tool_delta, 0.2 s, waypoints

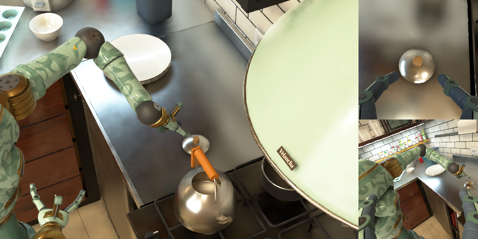R -252 938 671, -6 16 98, 97 26 1, 83, tips 0 -50 96, 0 49 97. L 2 1274 1134, 55 76 34, 54 -1 -84, 40, tips 0 26 96, 0 -25 97. Camera 1376, -1 74 68, 100 1 0

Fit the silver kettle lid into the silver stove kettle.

R499500500500500500500 L496500516502499498505t500502500i500496500
